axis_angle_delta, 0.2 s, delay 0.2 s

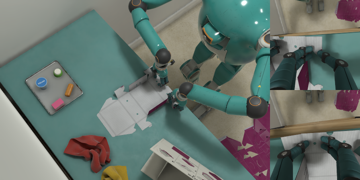R 438 -40 18, 0 1 -100, 3 100 1, 30, tips 0 -24 145, 12 23 147, -12 23 147. L 459 113 23, -1 -17 -99, 10 98 -17, 11, tips 0 14 145, 12 -14 147, -12 -14 146. Base. Camera 1073 481 1624, -28 -31 -91, -79 61 4

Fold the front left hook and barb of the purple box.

right position: 0.0 -0.1 -0.8; rotation: 0.76 0.63 0.15 0.4; gripper: 3.3; thumb: 0.0 -0.1 0.1; index: 0.0 0.1 0.0; middle: 0.0 0.2 0.0
left position: -0.9 1.2 1.2; rotation: -0.98 0.08 0.18 8.4; gripper: 1.8; thumb: 0.0 0.4 0.0; index: 0.0 -0.3 -0.1; middle: 0.0 -0.3 0.0
base: 0.0 0.0 0.0
